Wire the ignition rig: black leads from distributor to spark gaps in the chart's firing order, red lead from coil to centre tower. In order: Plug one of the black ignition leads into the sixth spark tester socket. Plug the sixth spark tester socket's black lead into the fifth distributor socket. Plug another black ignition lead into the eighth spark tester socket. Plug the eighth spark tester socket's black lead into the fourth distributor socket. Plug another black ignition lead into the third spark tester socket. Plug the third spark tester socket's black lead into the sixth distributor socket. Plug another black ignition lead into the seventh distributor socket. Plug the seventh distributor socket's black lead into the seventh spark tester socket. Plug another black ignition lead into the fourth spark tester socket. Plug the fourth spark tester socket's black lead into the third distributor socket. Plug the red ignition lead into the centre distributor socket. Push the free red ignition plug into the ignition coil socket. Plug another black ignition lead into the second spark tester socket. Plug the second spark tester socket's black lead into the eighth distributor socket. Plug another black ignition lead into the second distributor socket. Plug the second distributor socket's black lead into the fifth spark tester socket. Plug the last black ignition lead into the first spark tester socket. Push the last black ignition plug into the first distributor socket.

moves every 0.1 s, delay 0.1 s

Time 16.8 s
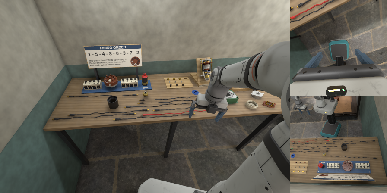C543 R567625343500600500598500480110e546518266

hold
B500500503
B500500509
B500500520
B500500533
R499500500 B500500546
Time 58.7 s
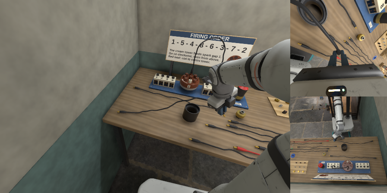C543 R589615348536593507583464542013e546518264

R522499537515510507500
R524501539515510507500
R525503540515511507500
R526504541514511507500
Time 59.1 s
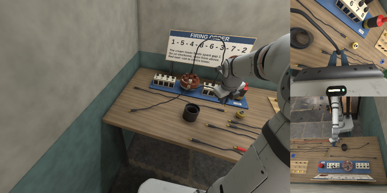C543 R599615365528593523592467519013e551520274

R528504542514510508500
R529505543515510508500
R529505543515511507500
R528505543515511507500
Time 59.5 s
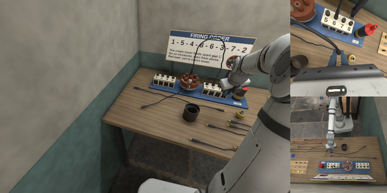C543 R611617384523590538597476498013e560524287

R528505543515510507500
R528506543515510507500
R527506542515511507500
R525505539515511507500
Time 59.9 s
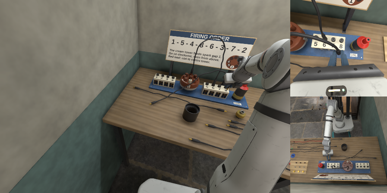C543 R623620403520582553597490478013e569532299

R521504533514510507500
R512503519509506504500
R503501506
hold
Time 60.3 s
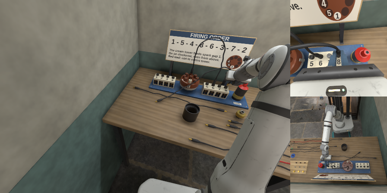C543 R629621412521576562595500468013e574536304

hold
hold
hold
R499500500
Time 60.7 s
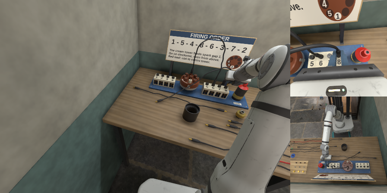C543 R629621412521576562595499468013e573536304

R499499501
hold
hold
hold
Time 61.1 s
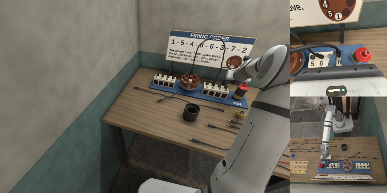C543 R629621412521576562595499468013e573536304

hold
R499504499500500501500
R498508498
R499512498501500501500
R499512499
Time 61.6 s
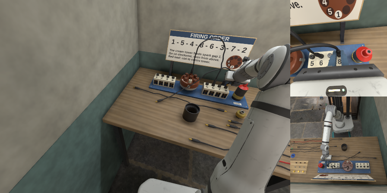C543 R629623412520576562595500468013e574537305

R500507500500500500500
R499504500
hold
hold
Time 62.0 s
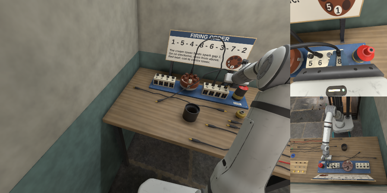C543 R629625412521575563595500468013e574537305

R500512501
R500520503
R501524504
R501527504
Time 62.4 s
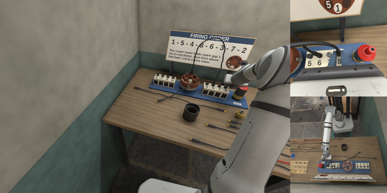C543 R629627413521574563595500468013e575538307

R501527504
R501522503
R500510501
R499499499
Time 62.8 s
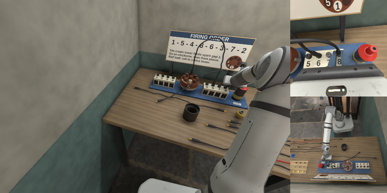C543 R629628413521574564595500468013e575538307

R499497498
hold
R499496498
hold
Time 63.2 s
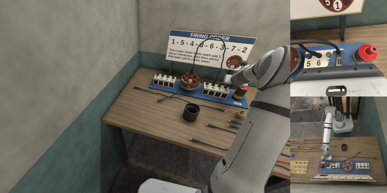C543 R629628412520576562595501468013e574538306

R499497498499500500510
R499497498500500500506
hold
R499497498
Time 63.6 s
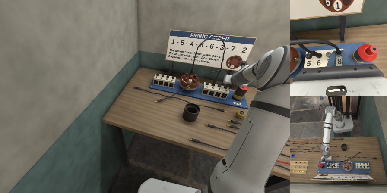C543 R628627412521575562595500468021e575538306

R499499498
R497492491
R492484482499500501506
R483483479495503506500
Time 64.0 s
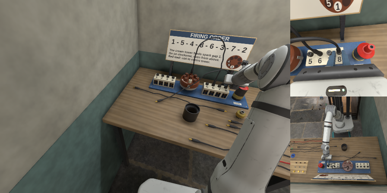C543 R627625409520576562595501468019e573536304

R474488480490507510500
R467491483488510512500
R462492483487510512500
R457492484487510512500
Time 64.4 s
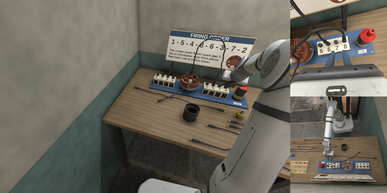C543 R613619399513587547589510456025e566530297

R454493486488510512500
R452494488488509513500
R451496489488509513500
R449497491488509513500
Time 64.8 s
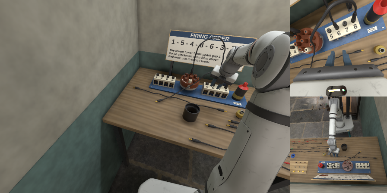C543 R593617394502596529579516441025e559528296

R448497494488509513500
R449499497487509513500
R450502500487509513500
R451505505488509513500
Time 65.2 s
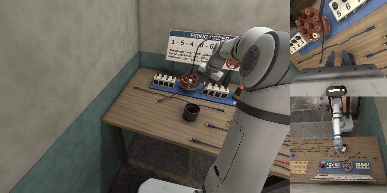C543 R574616392489599513569517429025e556528298

R452508509488509513500
R455511513488509513500
R457514514488510513500
R461517514489510513500
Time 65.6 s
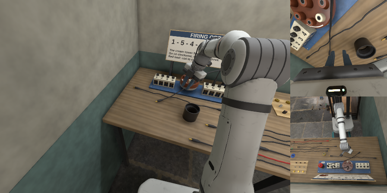C543 R551620396470595496553513416025e553536311

R465520514489509513500
R470524513488509513500
R476529511488509512500
R483533506489509512500
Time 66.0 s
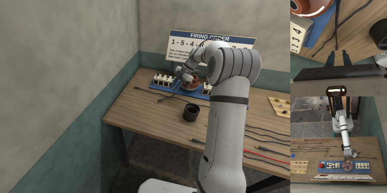C543 R538631402452586485539506408025e554547324

R490533502490509512500
R496521500493506508500
R499507500
hold
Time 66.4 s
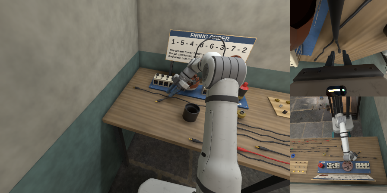C543 R535640402441578481530499405025e556554331

hold
hold
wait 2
R501500500
hold
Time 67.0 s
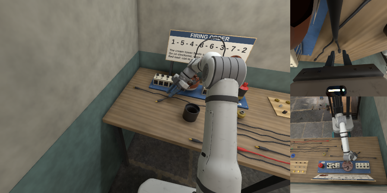C543 R535640402441578481530500405025e556554331

hold
R500499499
hold
R489505496500500501500
R471515491499500503500
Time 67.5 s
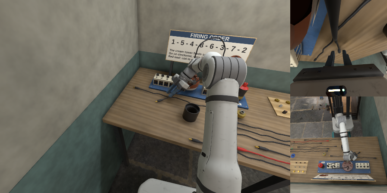C543 R535640402441578481530500405025e556554331

R463519488499500503500
R470518490
R483513494
R492509497
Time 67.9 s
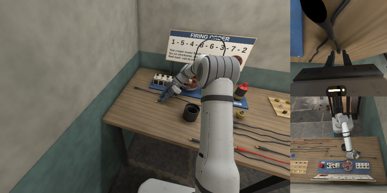C543 R522648398438576480530500405025e550554331

R497505499
hold
R499502500
R499502500500500500475
hold
